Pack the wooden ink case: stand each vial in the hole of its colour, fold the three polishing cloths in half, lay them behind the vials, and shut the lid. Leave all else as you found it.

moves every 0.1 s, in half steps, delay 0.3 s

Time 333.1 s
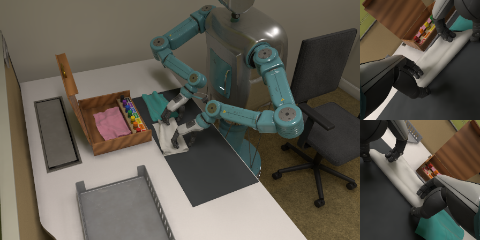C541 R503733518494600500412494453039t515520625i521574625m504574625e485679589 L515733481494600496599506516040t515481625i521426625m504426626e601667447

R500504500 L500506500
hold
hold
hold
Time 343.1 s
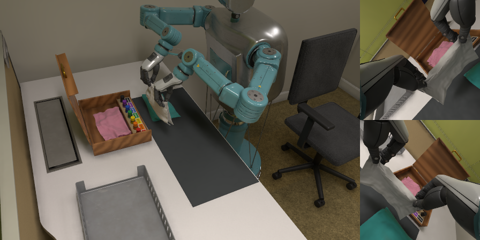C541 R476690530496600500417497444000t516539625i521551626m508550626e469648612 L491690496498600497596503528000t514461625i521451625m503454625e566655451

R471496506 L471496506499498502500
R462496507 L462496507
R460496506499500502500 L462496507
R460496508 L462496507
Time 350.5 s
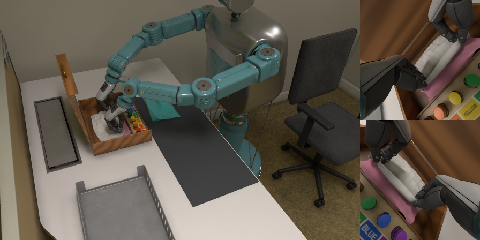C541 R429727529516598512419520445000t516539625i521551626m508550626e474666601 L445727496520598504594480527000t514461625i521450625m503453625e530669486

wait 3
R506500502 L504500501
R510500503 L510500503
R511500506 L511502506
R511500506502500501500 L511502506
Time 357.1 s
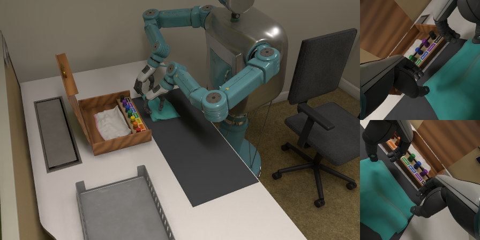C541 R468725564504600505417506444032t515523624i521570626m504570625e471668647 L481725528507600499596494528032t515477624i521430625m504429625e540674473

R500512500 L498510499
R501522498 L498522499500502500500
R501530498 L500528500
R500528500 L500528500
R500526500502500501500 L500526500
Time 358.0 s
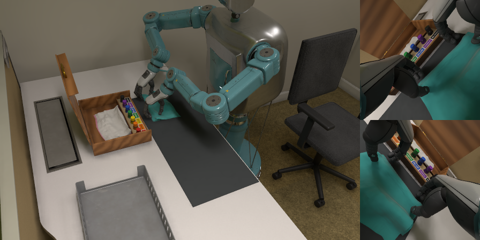C541 R468733563504600506418506444032t515523624i521570626m504570625e471672646 L481733528507600499596494527032t515477624i521430625m504429625e541677473

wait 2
R500502500 L500502500
R500504500 L502506501
R500506500 L502508501
R500506500 L500506500
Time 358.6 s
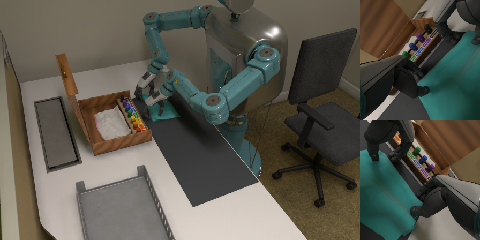C541 R468734563503600506418506444032t515523624i521570626m504570625e471672646 L481733528507600499596494528032t515477624i521430625m504429625e541677473

R502506501 L500508500
hold
R501506503 L503508499
Li500498500
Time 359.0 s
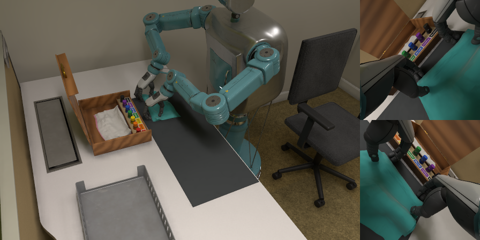C541 R468734563503600506418506444032t515523624i521570625m504570625e472673646 L481734528506600499596494528032t515477624i521430625m504429625e541678473

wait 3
Rt500506500i500495500m500495500 Lt500495500i500502501m500505500
L504506501
Rt500506500i500495500m500495500 L508508500i500503500m500505500
R503506503t500505500i500493500m500495500 L510508501t500496500i500505500m500505500
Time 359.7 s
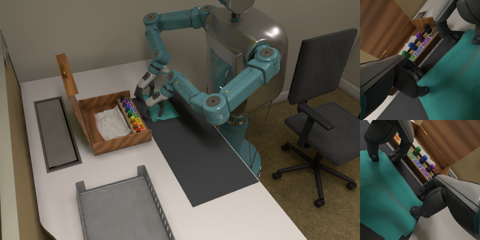C541 R468734563503600505418505444032t515523624i521570625m504570625e472673646 L481734528506600500596495527032t515477624i521430625m504429625e542678473

R505506504t500504500m500495500 L510508501i500506500m500505500
Rt500505500i500492499m500495500 L510508503t500496500m500505500
Rt500505500i500491499m500495500 L510508503t500497500i500509499m500505500
R505506504t500505500i500491499m500495500 L510508503t500497500i500510499m500505500
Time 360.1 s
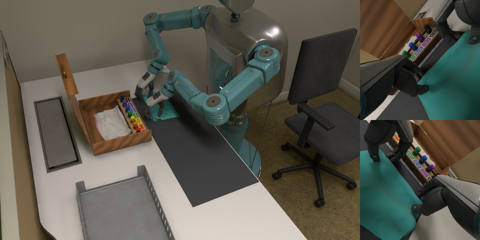C541 R468734563503600505417505444021t515530625i521569626m504564625e472673646 L481734528505600499596495528024t515472624i521430626m504436625e542678473

Rt500505500i500492499m500494500 L510508503t500497500i500509499m500505500
R505506506t500505500i500492499m500494500 L510508503t500497500i500509499m500506500
Rt500505500i500493500m500494500 L512508502t500496500i500508499m500506499
R505506504t500506500i500493500m500494500 Lt500496500i500508499
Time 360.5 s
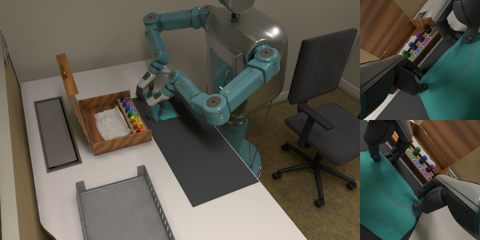C541 R468734563503600505417505444009t515536625i521562626m504558626e472673646 L482734529505600499596495528015t515468624i521435626m504442626e542678473

Rt500507499i500491498m501494499 L508506500t500496500i500506499m500501499
Ri500490497 Lt500496500i500506500
Rt501515494i499486495m501493496 L504508501t500496500i500507499
Rt502527488i497480492m501489494 L504508501t499496500i500504499
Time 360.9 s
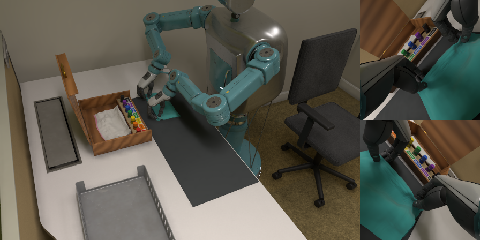C541 R469734564503600505417505444000t515539626i521557627m503552627e472673646 L484734529506600499596495527004t515464624i521443626m504446626e542678473

Rt503536482i496474488m501486492 Lt499494500i499502499
Lt499493500
Lt500493499
Lt500491496i499509497m500503499
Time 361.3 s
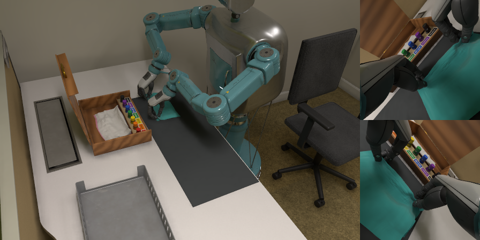C541 R469734564503600506417506444000t516539625i524554627m504551627e472673646 L484734529506600499596495528000t516461625i522445627m504446625e542679473

Ri497475488 L503508499t502478491i499519493m501509497
Lt503467485i498527489m501513495
Lt503464483i497527488m501513494
hold
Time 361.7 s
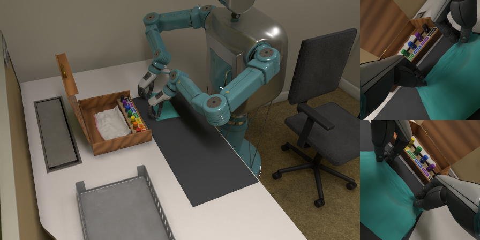C541 R469734564503600506418506444000t515540625i522553626m503551626e472673646 L484734529506600500596495527000t515458626i521444627m504445625e542679473

hold
hold
R501490503500500500500 L503494499
R503476503498502499500 L504478499
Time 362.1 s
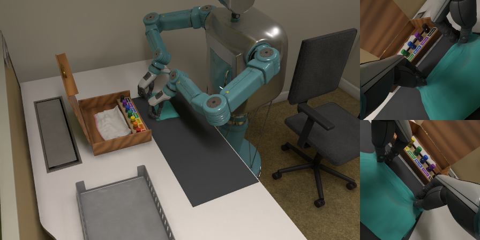C541 R469734564503600506418506444000t515540625i521553626m503551626e472673646 L484734530506600500596494527000t516457625i521446627m504448625e542679473

R502464501497502501500 L506464502499498502500
R502458501 L504458499t504464482i497527487m500512494
R502456501499500502500 L505458497497500501500
R502456501499500504500 L503456497497500501500
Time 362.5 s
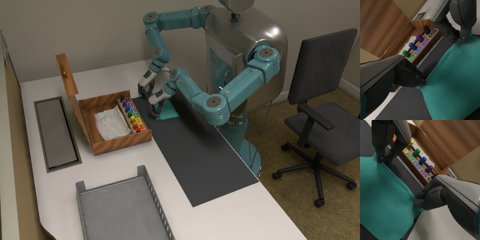C541 R470731564504600504417505444000t515540625i521553626m503550626e472672647 L485731530506600500596494527000t515457625i521447627m504448625e542678473

R503456499 L504456499499500502500e495474494
R503456499499500502500 L503456497499500504500e495472494
R501456498497500503500 L503458497499500504500
R499458497497500503500 L501458496499500504500
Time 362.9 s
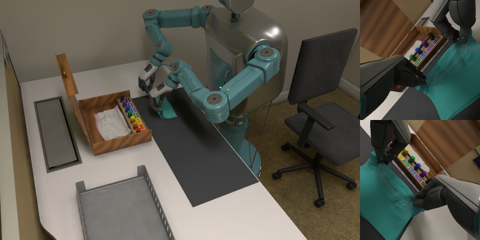C541 R470722564501600503417503444000t515540625i521553626m503550626e471668647 L485722530504600499596496528000t515456625i522446627m502450625e541674472

R497456495497500503500 L500458494499500504500
R497456495499500504500 L500458492497500503500
R497456495499500504500 L499456491497500503500
R497458495499500504500 L500456494499500504500
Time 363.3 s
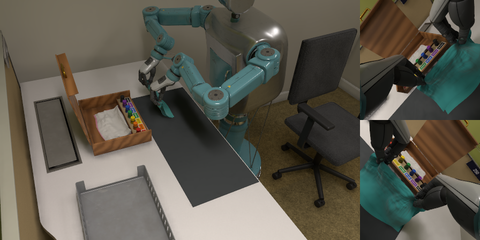C541 R470712563500600501417500444000t515540625i521553626m503550626e470664647 L486713530501600498596499528000t515455625i522446627m502450625e541669471

R497460495499500504500 L500460494499500504500
R497464495497500503500 L500464494499500504500
R499470497497500503500 L498470493
R498478499 L499478496499500502500e501480498
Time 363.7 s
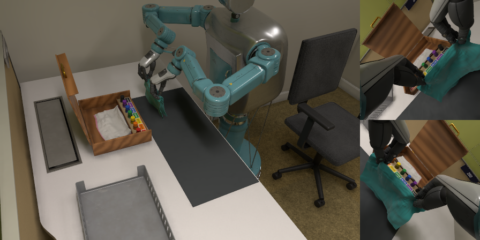C541 R470703561497600500417497444000t515540625i521553626m503550626e469660646 L485704528498600497596502528000t515455625i522446627m502450625e540665470

R498488499 L499488497
hold
hold
hold
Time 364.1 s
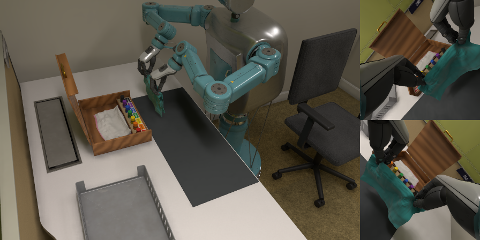C541 R470698561495600498417495444000t515540625i521553626m503550626e469657645 L485698527496600497596505528000t515455625i522446627m502450625e540661469

hold
hold
hold
hold
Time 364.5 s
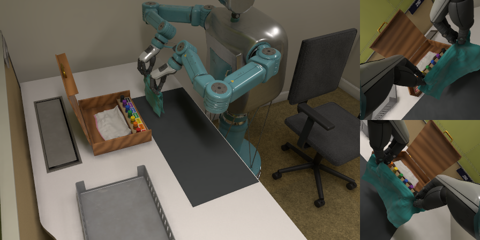C541 R469697560495600498417495444000t515540625i521553626m503550626e469656645 L485698527496600497596504528000t515455625i522446627m502450625e540660469

hold
hold
hold
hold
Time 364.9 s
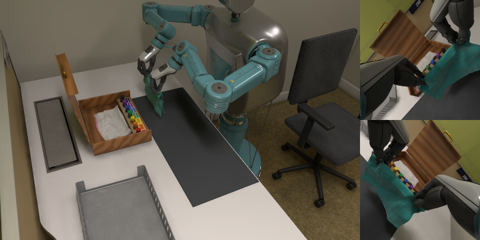C541 R469697560495600498417495444000t515540625i521553626m503550626e469656645 L485698527496600497596505528000t515455625i522446627m502450625e540660469

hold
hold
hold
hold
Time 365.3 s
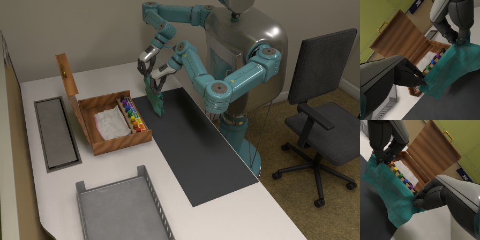C541 R469697560495600498417495444000t515540625i521553626m503550626e469656645 L485698527496600497596504528000t515455625i522446627m502450625e540660469

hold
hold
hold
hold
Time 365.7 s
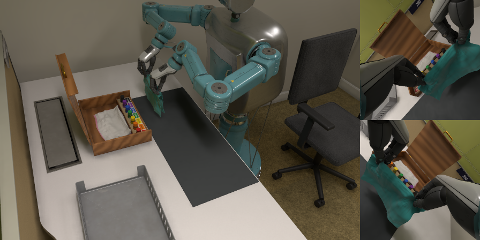C541 R469697560495600498417495444000t515540625i521553626m503550626e469656645 L485698527496600497596504528000t515455625i522446627m502450625e540660469

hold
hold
R490492493499498502500 L492492491497500501500
R481482481499498504500 L481482481496500505500
R473474473496500507500 L472474470498498508500
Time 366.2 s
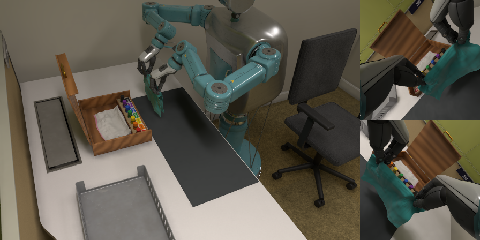C541 R469697560495600498417495444000t515540625i521553626m503550626e469656645 L485698527496600497596504528000t515455625i522446627m502450625e540660469

R467468466496500507500 L467468465497498510500
R459468462495498509500 L461468463497500510500
R456472461493498508500 L456472461497500510500
R452480460493500508500 L450480459497500510500
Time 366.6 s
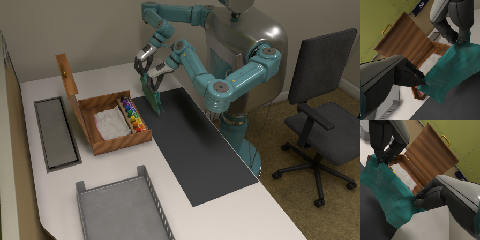C541 R465693556492600497418491444000t515540625i521553626m503550626e468655643 L481693523493600495596509528000t515455625i522446627m502450625e541659468

R450486459496500507500 L448486459497500510500
R446494460496500507500 L448492459498500508500e503496497
R446498460496500507500 L446498460500500508500e503496497
R445502462496500507500 L445500462500500508500
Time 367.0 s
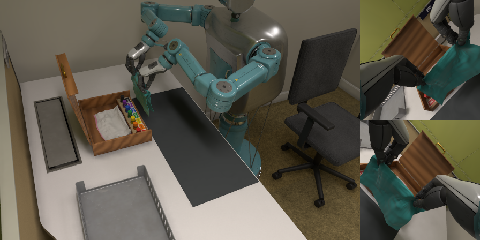C541 R456688548486599493419485444000t515540625i521553626m503550626e468653638 L471688515486599493595515528000t515455625i522446627m502450625e543657466

R445500462494500506500 L446500460498500508500
R445500462494500506500 L446502460498500508500
R443500461496498507500 L445502462497502510500
R444504459496498507500 L445502462497502510500
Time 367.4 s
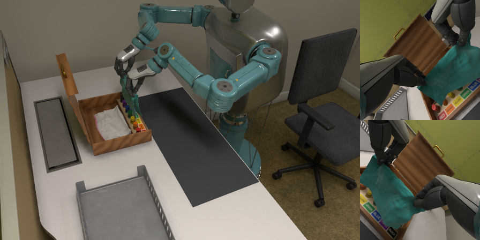C541 R444688539482598491419480444000t515540625i521553626m503550626e467653632 L460687507481598492594520528000t515456625i522446627m502450625e544656465

R445506462496500507500 L445504462498500508500
R444508466496500507500 L444508464498500508500
R443512467495500509500 L444512466498500508500e484504516
R443518467493500508500 L445516468497500510500e484504518
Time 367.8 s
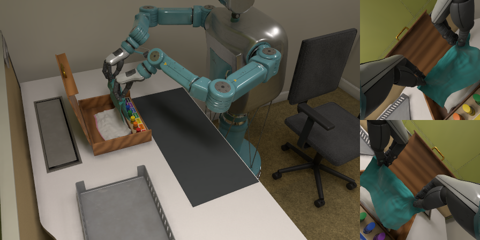C541 R433688531478597487421475445000t515540625i521553626m503550626e467654625 L448688498476597491593526526000t515456625i522446627m502450625e542658467

R443522469494500506500 L444518470497500510500
R442522471496500507500 L444524472498500508500
R443526474496500507500 L444526472498500508500
R449530476496500507500 L451528476498500508500
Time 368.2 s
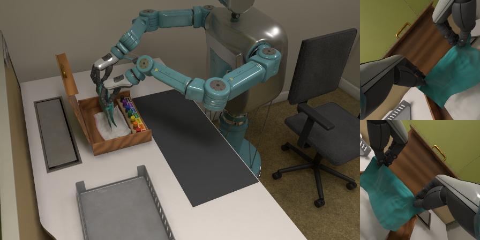C541 R421690524474595484422469446000t515540625i521553626m503550626e468656618 L436690491471595489591531526000t515456625i522446627m502450625e539659470

R458532481496500507500 L460532481498500506500
R467534483 L469532484499500504500
R476532488 L476530488499500504500
R483524493499500502500 L482524490
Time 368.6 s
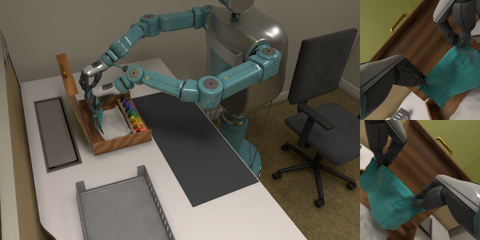C541 R409696518470593481423464447000t515540625i521553626m503550626e471660608 L424697485466593488590536525000t515456625i522446627m502450625e533662479

R489518496 L489518494
R492512498499500502500 L494510498499500502500
L498504499
hold
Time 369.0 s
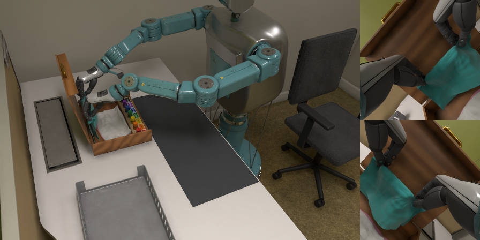C541 R405701516469593481424463447000t515540625i521553626m503550626e473662604 L420701483465593487589537525000t515456625i522446627m502450625e531664482

hold
hold
hold
hold
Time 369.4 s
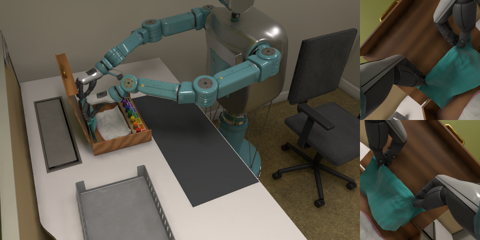C541 R404702516468593480424463447000t515540625i521553626m503550626e473663603 L420702483464593487589538525000t515456625i522447627m502450625e531665483

hold
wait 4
R505510504501500496500 L503510503503500497500
R509520505504500493500 L506522506504500493500
R513524506505500491500 L510524507503500490500
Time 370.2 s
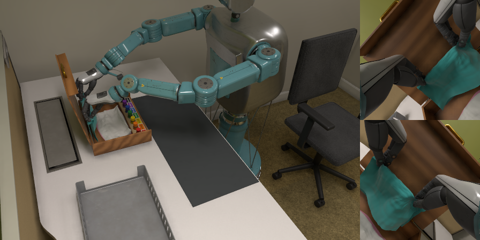C541 R404702516468593480424463447000t515540625i521553626m503550626e473663603 L420702483464593487589538525000t515456625i522446627m502450625e531665483

R515518507505500491500 L515518507503500490500
R516512509505500491500 L517514507504500489500
R518510510507500492500 L518510508504500489500
R518508508507500492500 L518508510503500490500
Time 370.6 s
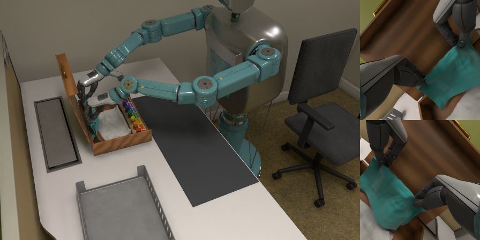C541 R406706517473595483422468446000t515540625i521553626m503550626e473663603 L421706485469595489591533526000t515456625i522446627m502450625e530666483

R518506508507500490500 L518508508503500490500
R518506508507500490500 L518508508504500489500e502492494
R518508508505500491500 L518508508504500489500e502490494
R518510508505500491500 L518508510503500490500
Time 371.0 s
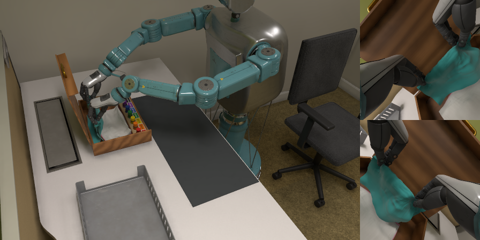C541 R410708519479597487420475445000t515540625i521553626m503550626e473663604 L426708487476597492593525527000t515455625i522446627m502450625e531666482

R516512509507500492500 L516510509503500490500
R514512509507500492500 L515512507504498489500
R515512507507500492500 L515514507504500489500
R515512507506500489500 L515514507501500490500
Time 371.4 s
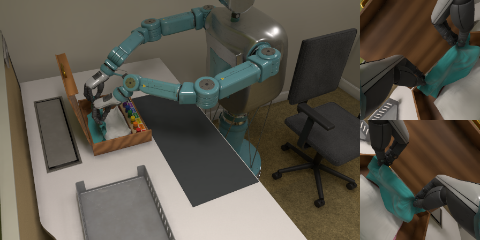C541 R415710521485599492419483444000t515540625i521553626m503550626e472663605 L430710489484598494595517527000t515455625i522446627m502450625e532665481

R515514507506500489500 L515514507501500490500
R515514507507502492500 L514514509504500489500
R515516507507502492500 L515514507504500489500
R515514507507500492500 L515516507503500490500
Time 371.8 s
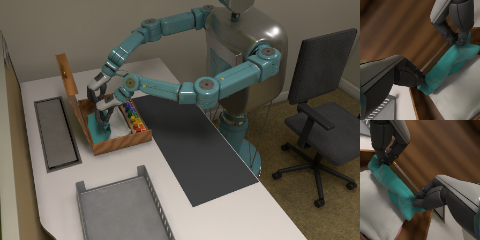C541 R418713523492600496418491443000t515540625i521553626m503550626e472663605 L433713490491600496596509528000t515455625i522446627m502450625e532665481

R515514507507500492500 L517516507503500490500
R517516507505500491500 L517516507504500489500
R517516507505500491500 L515514507504500489500
R514516509507500492500 L515514507503500490500
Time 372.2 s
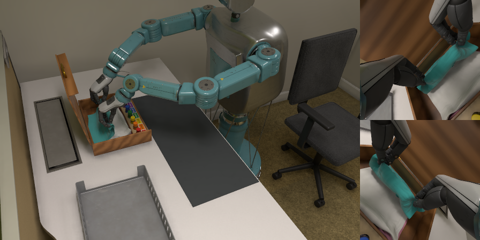C541 R421716524498600501417499444000t515540625i521553626m503550626e473663604 L436716492499600498596502528000t515455625i522446627m502450625e532666482

R515516507507500490500 L515516507503498490500
R517518507507500490500 L517516507502498488500
R517516507505500491500 L516516509502500488500
R514516509505500491500 L515516507503500490500
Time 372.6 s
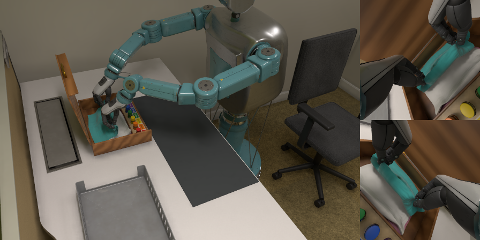C541 R425720526504600505418507444000t515540625i521553626m503550626e473664604 L440720494506600501596494528000t515455625i522446627m502450625e531667482

R515516507507500492500 L515516507503500490500
R515514505506500494500 L515516507503500490500
R511512506504500495500 L511512506502500492500
R505506504501500496500 L506506502
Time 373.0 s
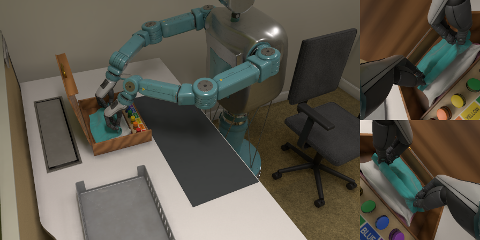C541 R429724528512599510418516444000t515540625i521553626m503550626e473666603 L444723495515599503595485528000t515455625i522446627m502450625e531668483

L502502501
R500500500
hold
hold
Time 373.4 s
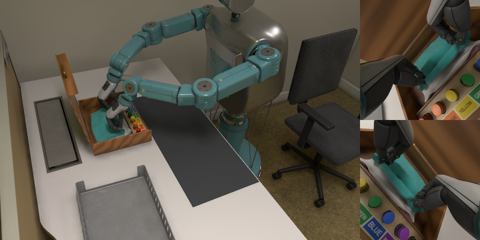C541 R431725529515598512419519445000t515540625i521553626m503550626e474666603 L446725496518598504594481528000t515455625i522446627m502450625e531668484

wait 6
R503500503501500498500 L502502501501500498500
R507502504503500499500
R509502505503502499500 L504502501501500496500
R507502504 L504502499
R503502503501500498500
hold
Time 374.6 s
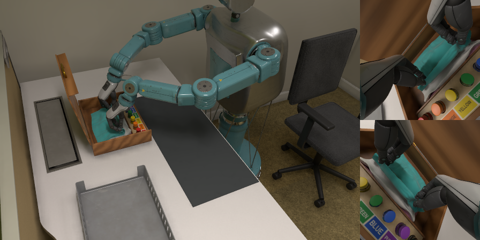C541 R431725529515598512419520445000t515540625i521553626m503550626e473666603 L446725496519598504594481528000t515455625i522446627m502450625e531669484

hold
hold
Rt504534483i498476488m502488493 Lt505466483
Rt503522490i499486494m502496496 Lt503479491i497516493m503503497
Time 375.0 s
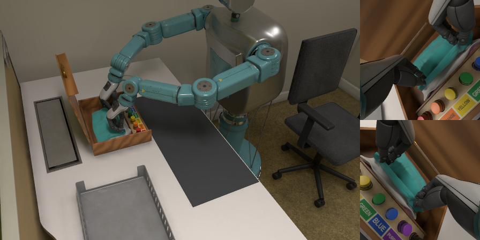C541 R432726529516598513419521445000t515540625i521553626m503550626e473666604 L447726496520598505594479528000t515455625i522446627m502450625e531669484

Rt501501497i500504499m501509498 Lt501503498i499499498m502492499
Rt500487499i500514500m500513499 Lt501518500i499490499m501486500
Rt499484500i499517500m499514500 Lt501519499i500488498m501485500
Ri499511499m499511501 Lt500517500i500488499m501489501
Rt500494500i500503499m500505500 Lt500507500i500494500m501495501
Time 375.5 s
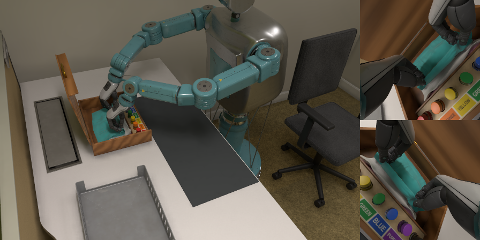C541 R432726529516598513419521445000t516541624i522554626m505553625e473666604 L447726496520598505594479528000t514455624i521444627m503446625e531669484

Rt500499500 Lt500502500m500499500
Ri500499500 Li500501500m500501500
Lt500499500i500501500
hold
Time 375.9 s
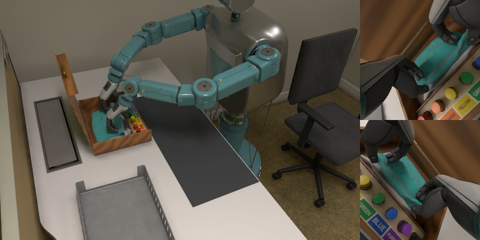C541 R432726530516598513419521445027t515526624i521569625m504567625e473666604 L447726496520598505594479528027t515474624i521432625m504432625e531669484

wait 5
R500486500499500502500 L502488501497502501500
R498472499496500505500 L504474501496502505500
R497462501495500509500 L504462499497500510500
R499458502493500510500 L504460499496500511500e513482471
R501458504493500510500 L506458500496500511500
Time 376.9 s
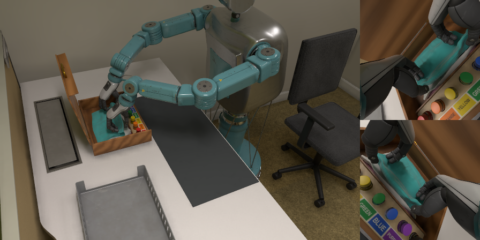C541 R432725530516598513419520445026t515526624i521568625m504567625e473666604 L447725496520598504594480527026t515474624i521433625m504433625e531668484

R505458506493500510500 L510458501496500511500
R506458508492500512500 L513458500496500513500
R508462509492500512500 L511460499496500513500
R506466508493500510500 L508466500498500512500
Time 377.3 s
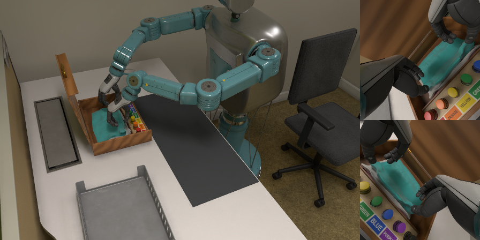C541 R432716530509599508418512445026t515526624i521568625m504567625e471663609 L447716496512599501595488528026t515474624i521433625m504433625e534665478

R504470508493500508500 L508472500498500512500
R505476506496500507500 L508476500497500510500
R503482505496500505500 L506482500498500506500
R501490503 L503490499
